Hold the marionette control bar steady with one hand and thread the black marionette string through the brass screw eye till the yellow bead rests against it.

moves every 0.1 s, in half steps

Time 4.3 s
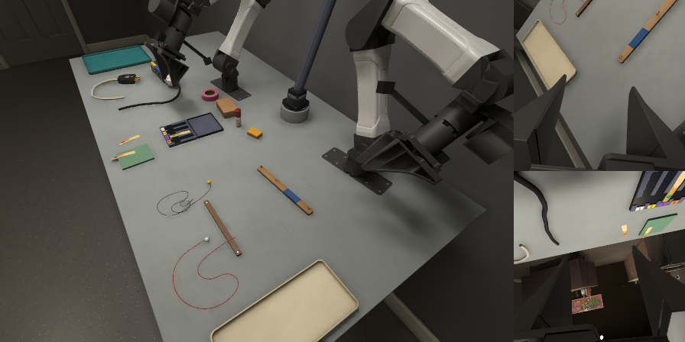C547 R424606449449573454565498424075 L551595342436573478527548583075

R500500500500500500465
R510496492501492498500
R527492482504480498500
R550484459507462497500
R575476433509440497500
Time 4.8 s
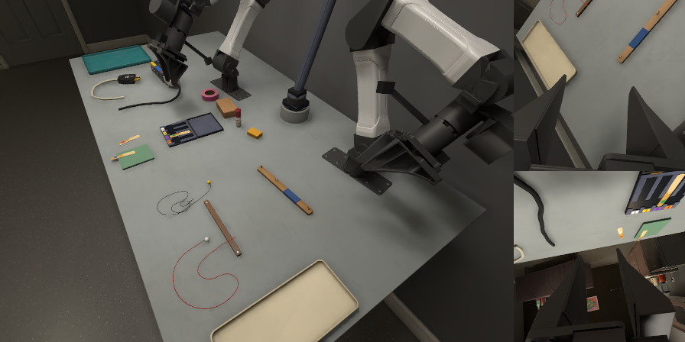C547 R426607448451573453568498427040 L551595342436573478527548583075

R596468406509424497500
R612466385511412498500
R626474373510406500500
R632482363509404501500
R635490362509408501500
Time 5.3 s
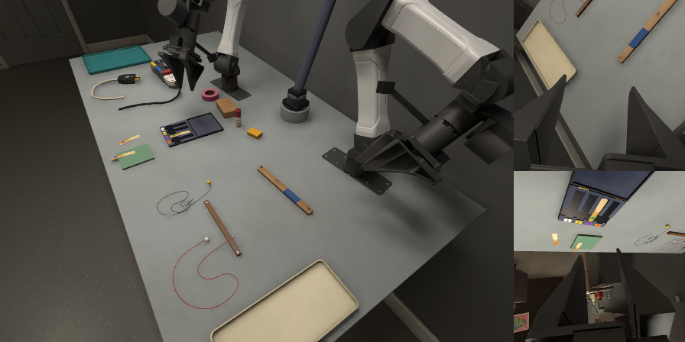C547 R443602429477576439594501465040 L551595342436573478527548583075

R634496364509412501500
R634500364508416503500
R634504364508422503500
R633512368509426504500
R635520377512430503500
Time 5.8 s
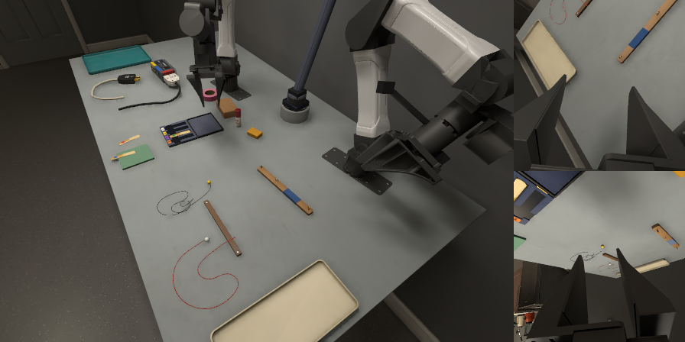C547 R466604408505582442599501511040 L551595342436573478527548583075

R634528381515434503500
R634536388515438503500
R634544393515442503500
R630554398516446501500
R625562401515450503500
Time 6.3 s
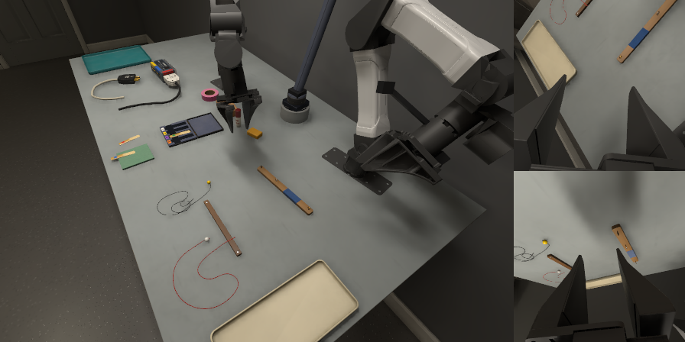C547 R488610387521585452590502543040 L551595342436573478527548583075

R617570403513454502500
R603576413511460502500
R588580427511466502500
R567576449511474502500
R546566471511482502500
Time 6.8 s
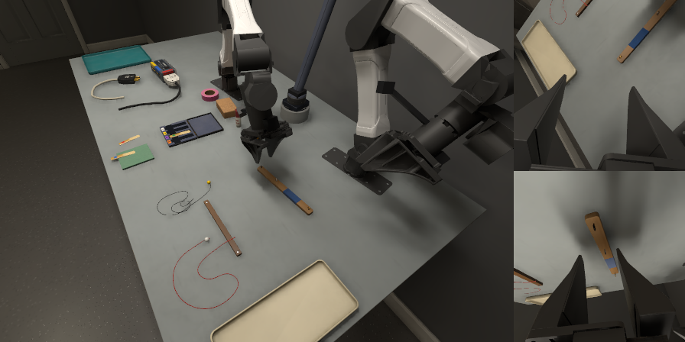C547 R506621370529587461579501561040 L551595342436573478527548583075

R531550487509486501500
hold
R512518501506494499500
hold
hold
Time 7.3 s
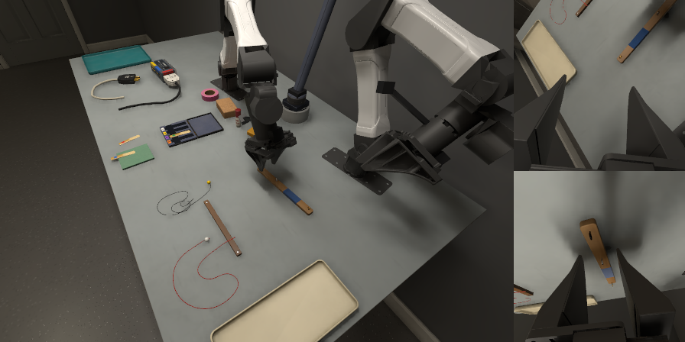C547 R508626369530589465577500564040 L551595342436573478527548583075

hold
R510510500
R516512491503492499500
R524516480503490499500
R534522465498488499500
R537532460495488497500
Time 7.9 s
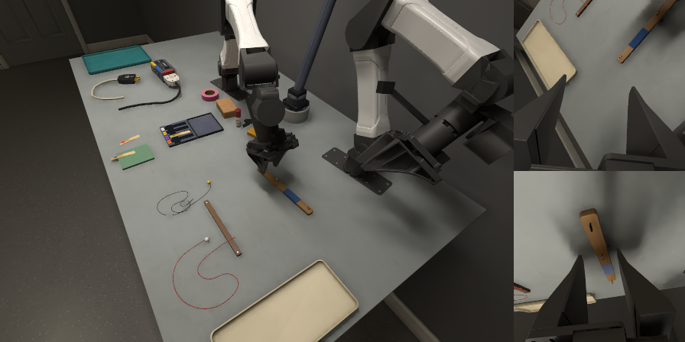C547 R510626365531588464576501565040 L551595342436573478527548583075

R529550479499488497500
R517568500506492499500
R510568507507494500500
R506562509
R505556511507496500500
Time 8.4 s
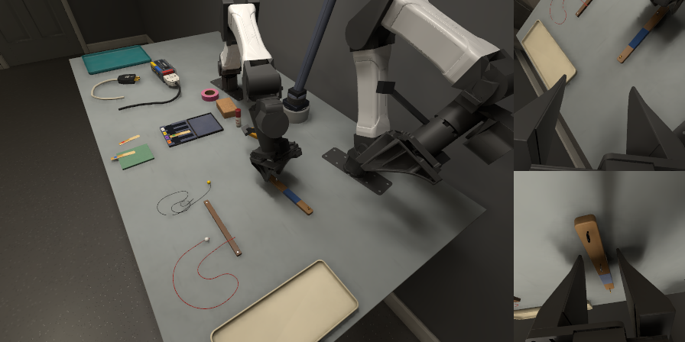C547 R512632364532588465574500567040 L551595342436573478527548583075

hold
R504540508
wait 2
R504540508506496499472 L501500498500500500460
R505540506 L501498498498500499460
R503540502504502501500 L503500499499500497460
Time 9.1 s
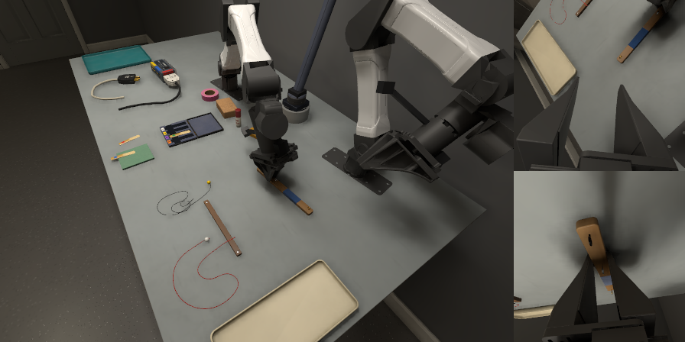C547 R511632364531588464574501567017 L551595342436573478527548583037

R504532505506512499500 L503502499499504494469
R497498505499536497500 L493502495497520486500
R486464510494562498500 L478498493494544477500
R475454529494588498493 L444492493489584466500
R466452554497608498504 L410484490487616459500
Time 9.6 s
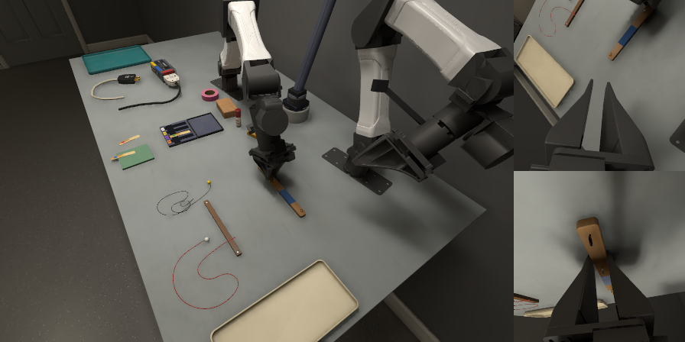C547 R510631366524588459586500552017 L546595342437577491548547574016

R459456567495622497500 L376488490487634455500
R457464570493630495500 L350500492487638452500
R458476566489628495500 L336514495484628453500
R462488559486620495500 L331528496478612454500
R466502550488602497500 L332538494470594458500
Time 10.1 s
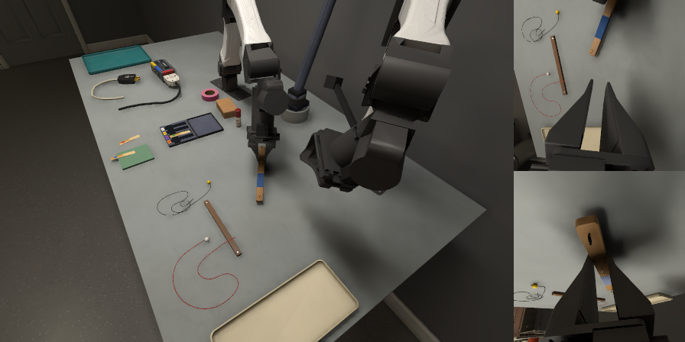C547 R503629380497589455600500494017 L519594343463589527593536510016

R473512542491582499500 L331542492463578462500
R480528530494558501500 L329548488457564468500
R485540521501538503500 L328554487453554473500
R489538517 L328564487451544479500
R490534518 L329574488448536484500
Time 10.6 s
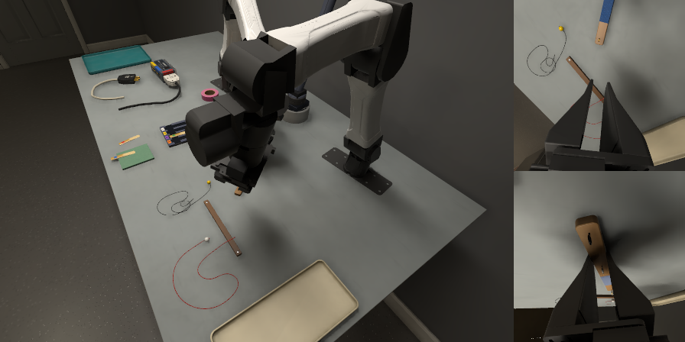C547 R501632383485588455595499467017 L489601343485597517592520466016

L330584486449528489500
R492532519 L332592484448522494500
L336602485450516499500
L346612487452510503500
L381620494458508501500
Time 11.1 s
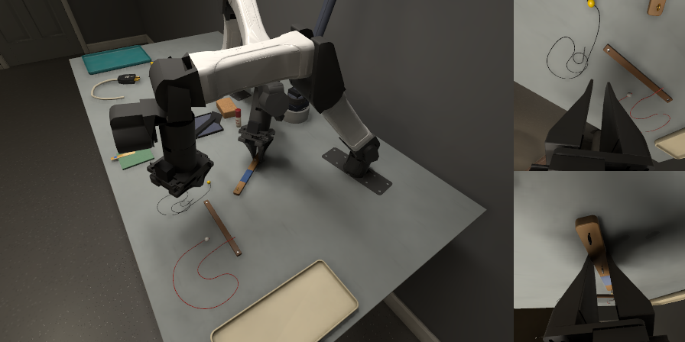C547 R501633383484588456594499466017 L464613344488599497586509450016

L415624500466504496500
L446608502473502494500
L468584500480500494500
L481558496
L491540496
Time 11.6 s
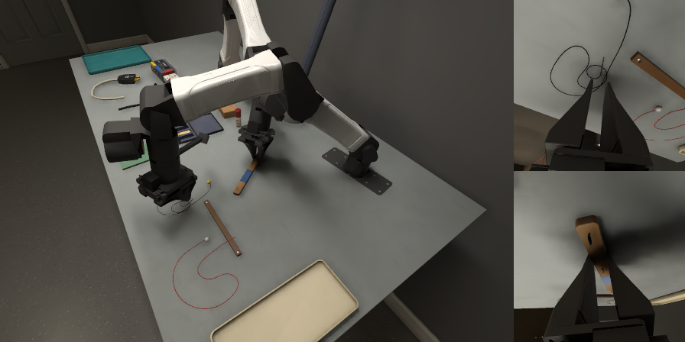C547 R501633383484588456594499466017 L454628345490598484584500446016

hold
hold
hold
hold
L493508500495492504495
L488494497489486512500
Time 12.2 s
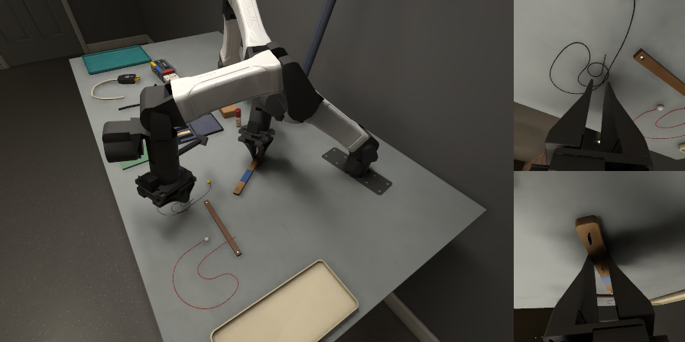C547 R501633383484588455594499466017 L453629344489598482585500447011

L489498498489484512500
L493498500489486512500
L490488500
L486482500
L486482500492494512500
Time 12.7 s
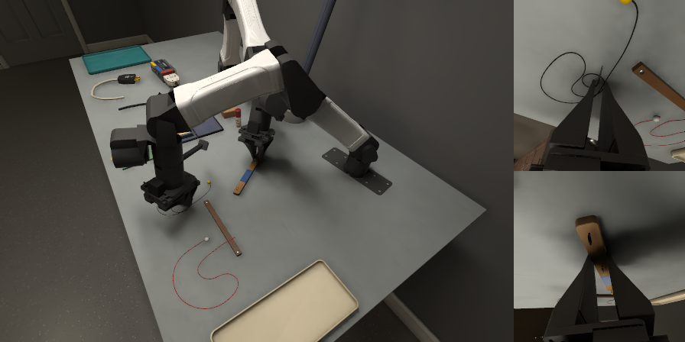C547 R501633383484588455594499466017 L454633344490597479588499452011

L490492500
L498518503496498499500
L508544506498498492500
L508544506
L510544507
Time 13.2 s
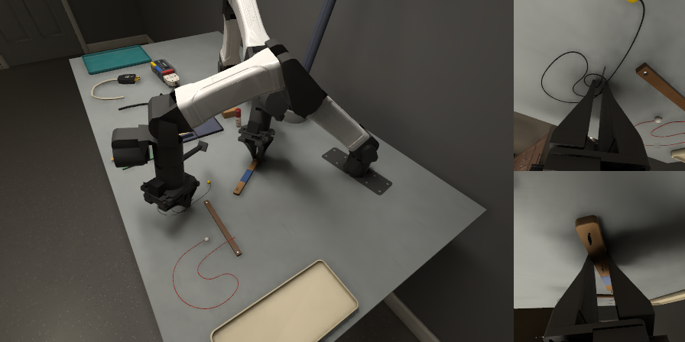C547 R501633383484588455594499466017 L453634344489597478588500452011

hold
hold
hold
hold
hold
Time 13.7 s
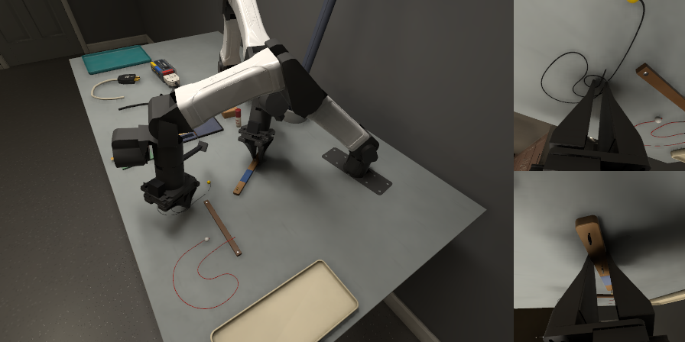C547 R501633383484588455594499466017 L453634344489597478588499452011

hold
hold
hold
hold
hold
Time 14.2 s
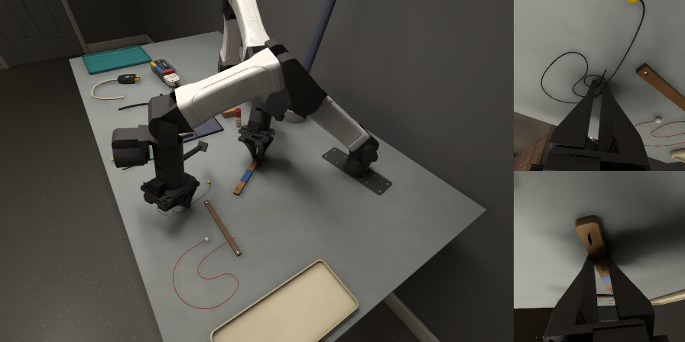C547 R501633383484588455594499466017 L453634344489597478588499452011

hold
hold
hold
hold
hold
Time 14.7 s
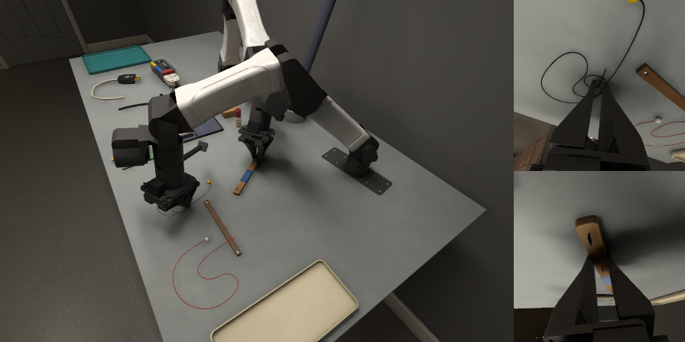C547 R501633383484588455594499466017 L453634344489597478588499452011

L508540506501498491494
L508540506501498491494
L510540507
hold
hold
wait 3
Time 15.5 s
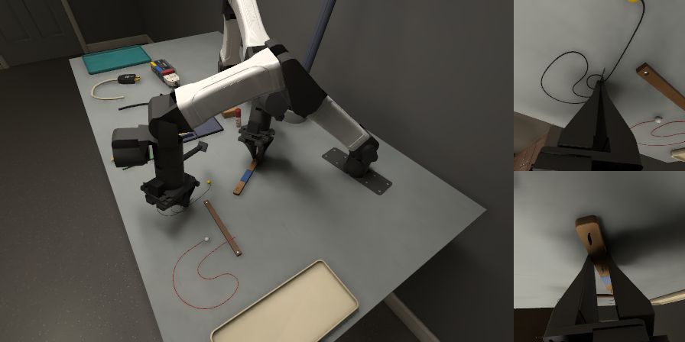C547 R501633383484588455594499465017 L453634344489597478588499453001

hold
hold
hold
hold
hold
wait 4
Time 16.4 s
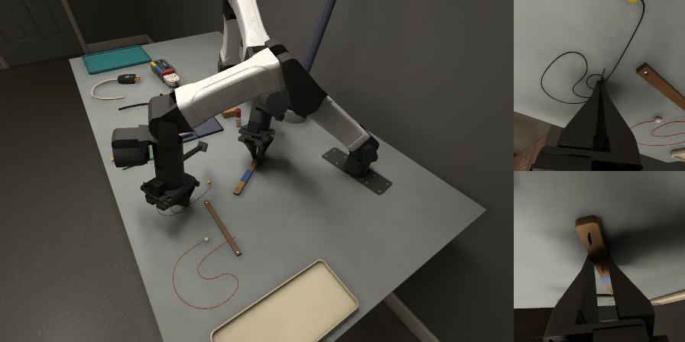C547 R501633383484588455594499465017 L453634344489597478588499453001

hold
hold
hold
hold
hold
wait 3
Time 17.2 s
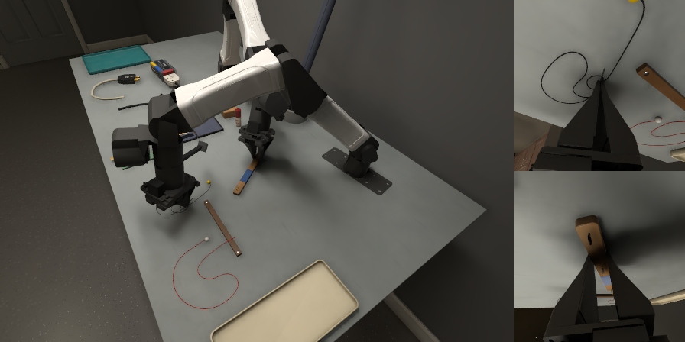C547 R501633383484588455594499465017 L453634344489597478588499453001

hold
hold
hold
hold
hold
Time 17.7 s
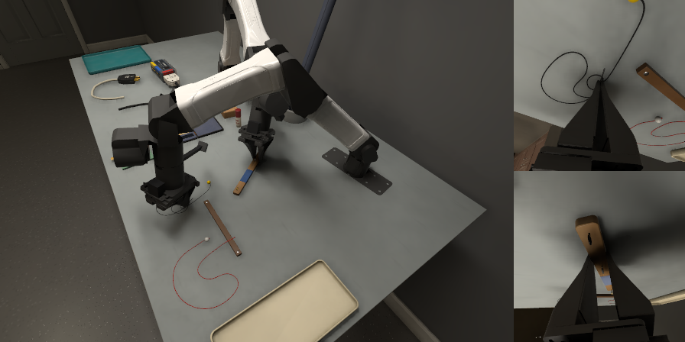C547 R501633383484588455594499465017 L453634344489597478588499453001

hold
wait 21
L511516502500498493500
L512468493498500499500
R492532519509502504500 L514432490496500502500
L520412492
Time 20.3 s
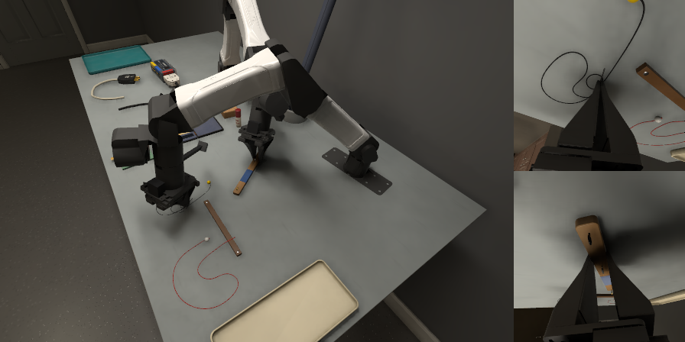C547 R501633383484588455594499465017 L454634344489597477588499453001

L521402495497500505500
L512394493
L503402492495500511500
L498424492
hold
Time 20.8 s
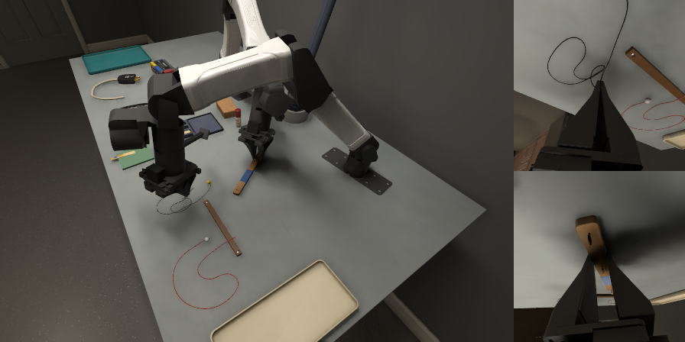C547 R501633383484588455594499465017 L455623344488597477588500453001

hold
hold
hold
hold
L498454499499510509500
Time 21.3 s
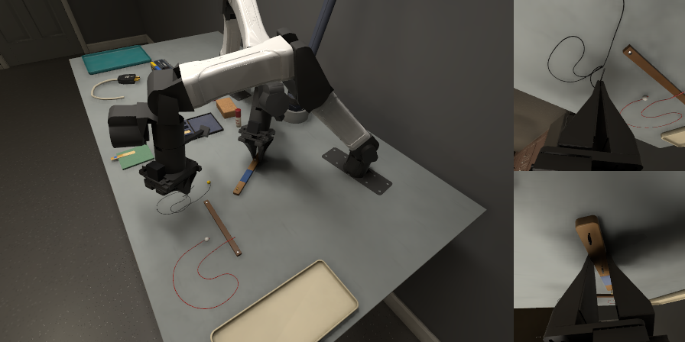C547 R501633383484588455594499465017 L456623344489597477588499453001

L497438508503522514500
L498420518503534517500
L499404530503542521500
L508394537501546520500
L521390541499548519500
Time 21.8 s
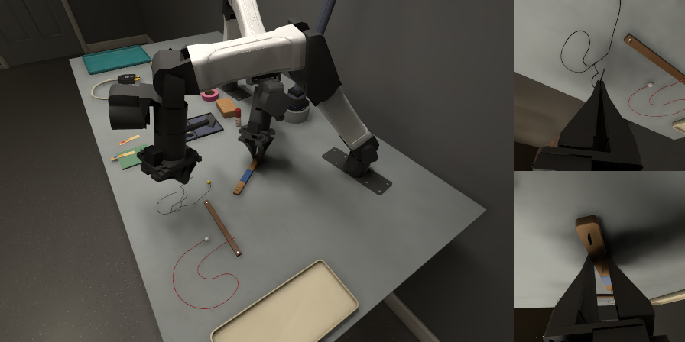C547 R501633383484588455594499465017 L456613346479596480581505441001

L520386538496546519500
L512382535494544523500
L505390528494538523500
L503404521496530519500
L501426516497522515500
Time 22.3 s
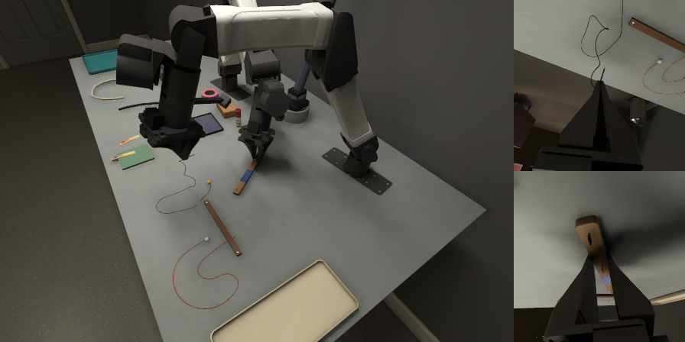C547 R501633383484588455594499465017 L457598349466592482568511427001

hold
hold
hold
hold
hold
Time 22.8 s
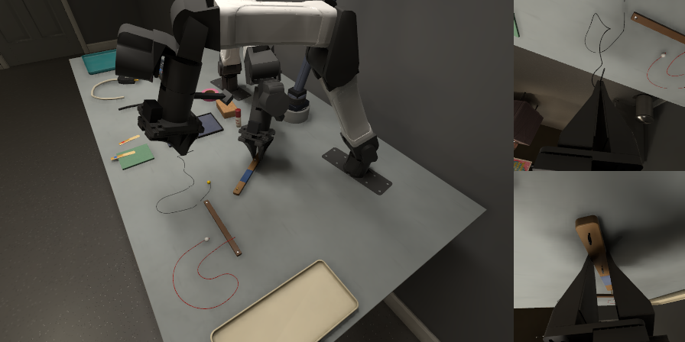C547 R501633383484588455594499465017 L457596349464592483565511425001

hold
hold
hold
hold
hold
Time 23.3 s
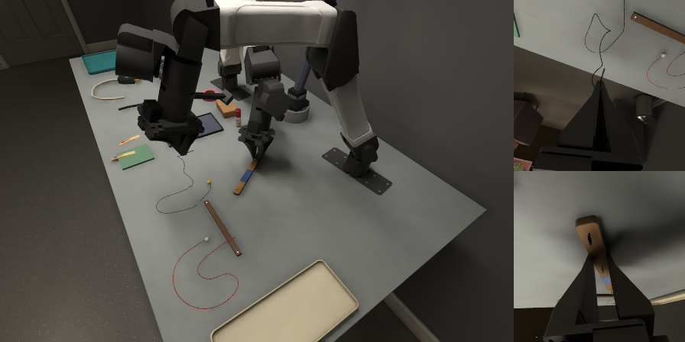C547 R501633383484588455594499465017 L457596349464592483565511425001

hold
hold
L502472511498508506500
L502482511497520505500
L504496515492536504500
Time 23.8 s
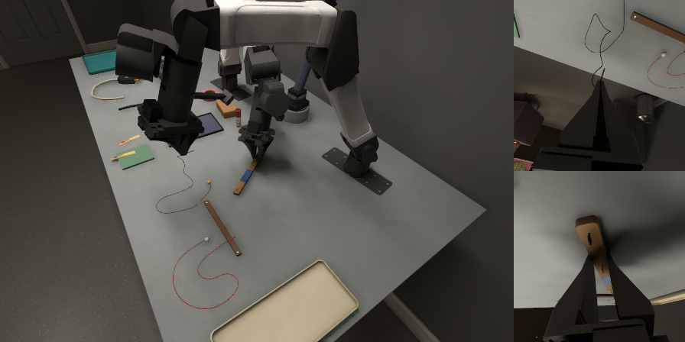C547 R501633383484588455594499465017 L457596349464592483564511424001

L511514520490552500500
L519534525488564497500
L522548527488574492500
L521556526487580491500
L520558524487582494500
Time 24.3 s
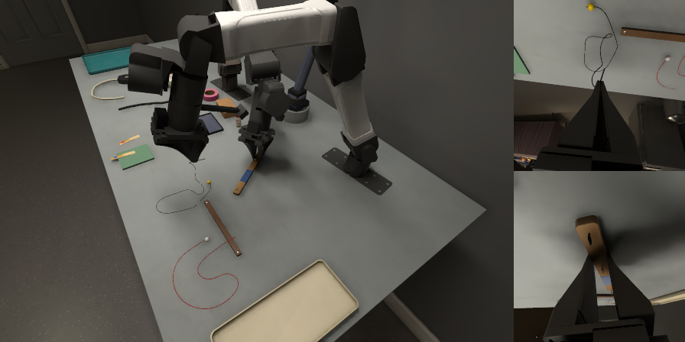C547 R501633383484588455594499465017 L462605352468594489540503408001

L520556524486584495500
L519556525488584497500
L518554527489586498500
L515554527491584499500
L518554527493582500500
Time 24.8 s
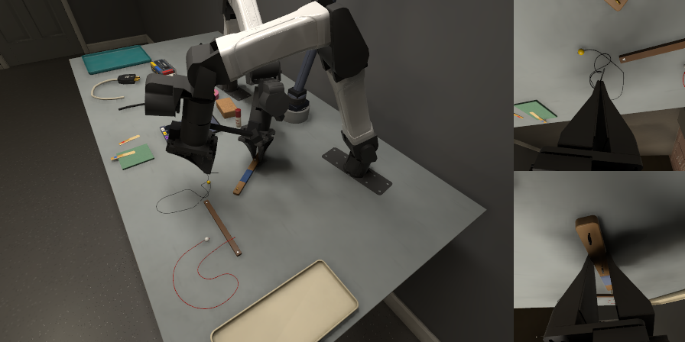C547 R501633383484588455594499465017 L468617356473596497500497400001

L524550529494576498500
L527544528496570499500
L525532527497558501500
L517518524499546504500
L508504517
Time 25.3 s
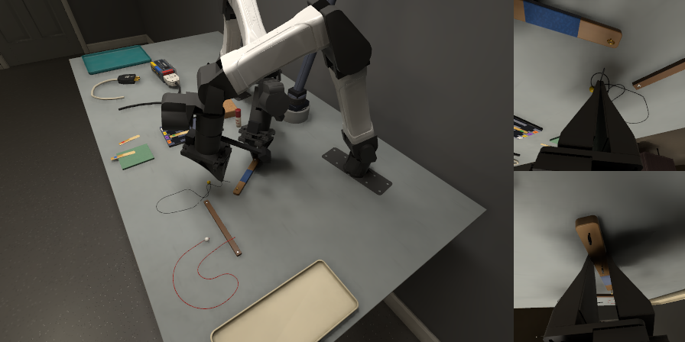C547 R501633383484588455594499465017 L474627359479598503472497404001

hold
L493488510
L492486509500510507500
hold
L496488509
R493530517 L496488509501506506500
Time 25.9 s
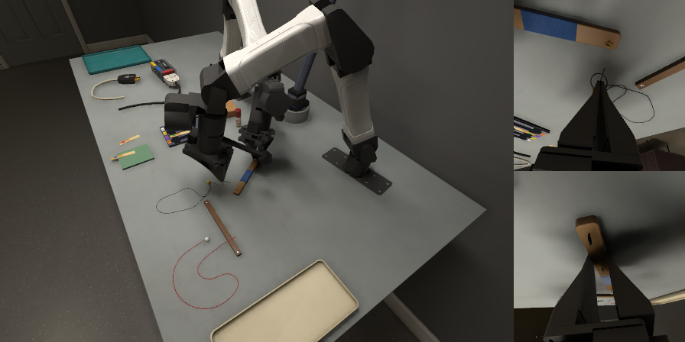C547 R501633383484588455594499465017 L474627360479598504465497406001

R496516509503502502500 L496490502
R497504501500500500500 L498494496500504507500
R498502499 L503500492
R498502499498500499500 L508506491500506507500
L514508493501506506500
L514506493
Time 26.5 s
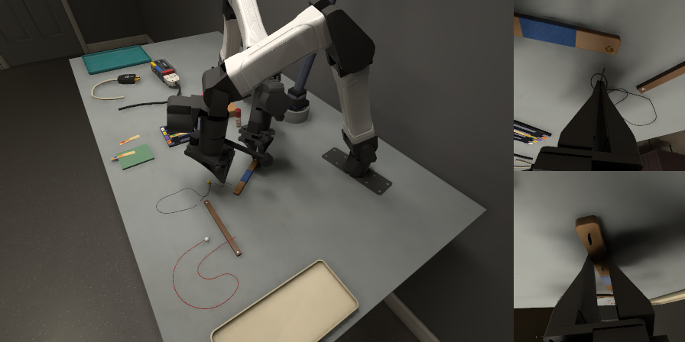C547 R501632383484588455594499465017 L476629359479598504464496407001

L511498491
L506494492
L502490494
hold
hold
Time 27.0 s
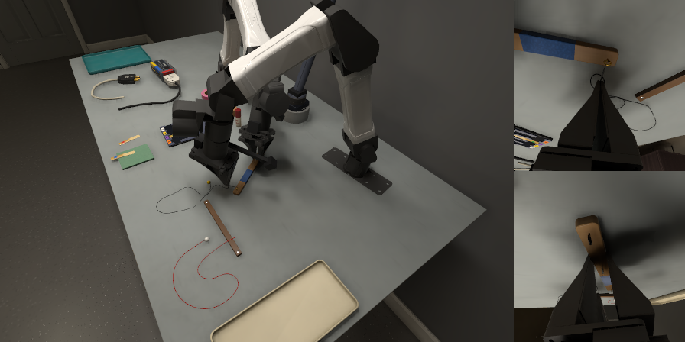C547 R501632383484588455594499465017 L478630358479598505463496407001

L504472498502502504500
L512456496502504501500
L528448495503504499500
L544444492504504498500
L559442485
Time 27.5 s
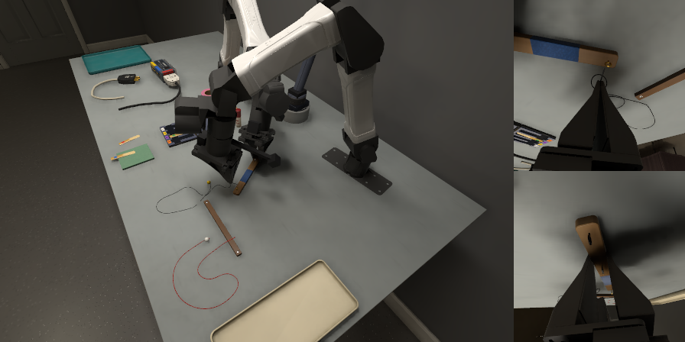C547 R501632383484588455594499465017 L480627358480598505462497408001

L571446478502502501500
L578458478503498499500
L573474485502496497500
L532490495501496496500
L483502508498498496500
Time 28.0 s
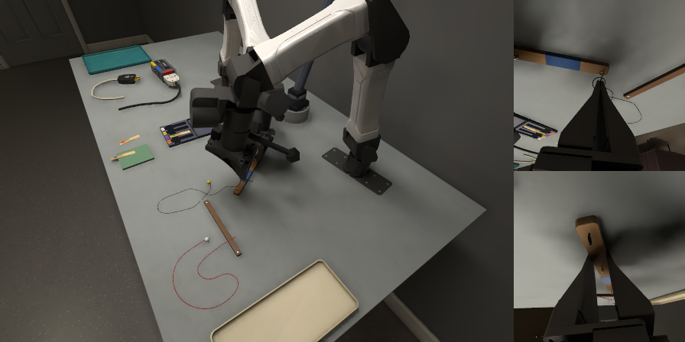C547 R501632383484588455594499465017 L489621355479598505464497407001

L435510517496500502500
L404518520495500507500
L394532520494502508500
L411544517
L446552509498498503500
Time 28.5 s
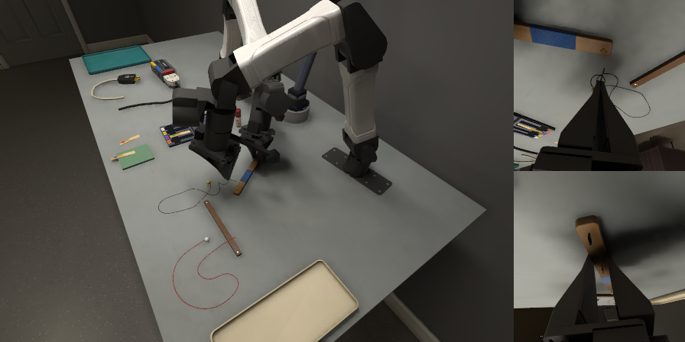C547 R501632383484588455594499465017 L478625358478597504462495408001

L481556504499498497500
L500550500499496494500
L509544501499498494500
L518542502
L521538502498498492500
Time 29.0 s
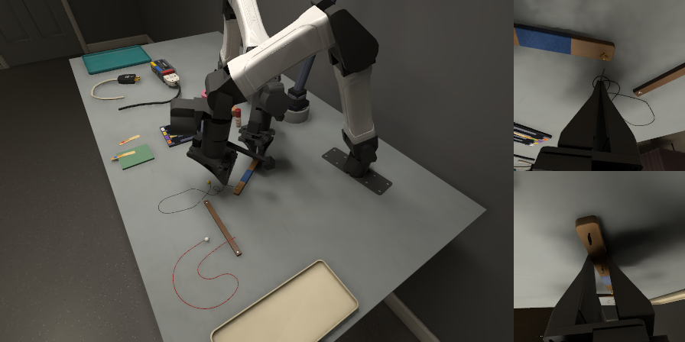C547 R501632383484588455594499465017 L477630358479598504462496408001

hold
L509524501499498494500
hold
L504518501
hold
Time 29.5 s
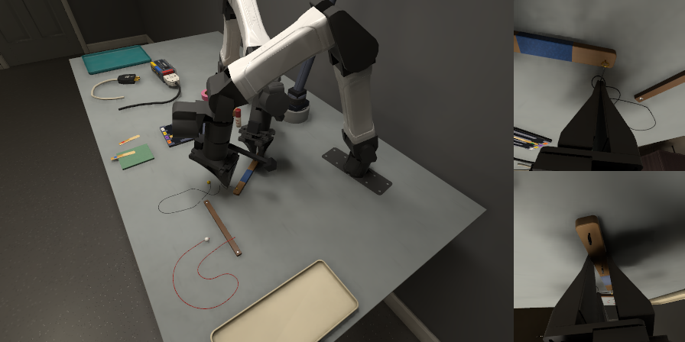C547 R501632383484588455594499465017 L478631358480598504462496408001

hold
L503502499497498501500
L502490497497498505500
L502486497
L506486495495498507500
L508484488
L512482482494498505500
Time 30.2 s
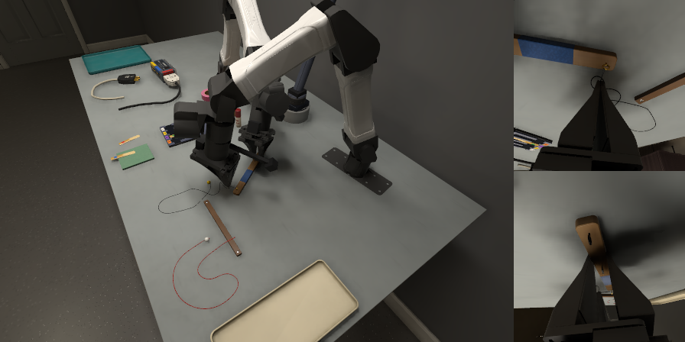C547 R501632383484588455594499465017 L479631358479598504462496407001

L514484480
L515488479
L515490479
L516492480495500504500
L517490482
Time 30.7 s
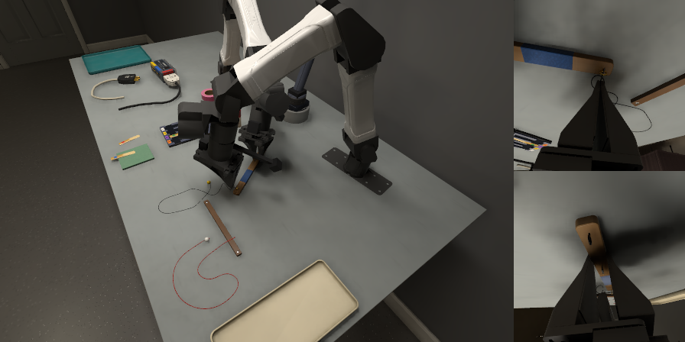C547 R501632383484588455594499465017 L481631356479598503463495407001

L516490484
L515490486
L513490485
L510492485
hold
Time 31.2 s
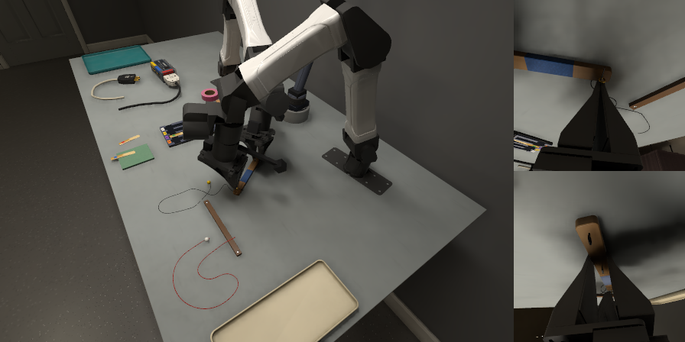C547 R501632383484588455594499465017 L483631356479598503463495407001

hold
hold
hold
L504492491496500502517
hold
hold
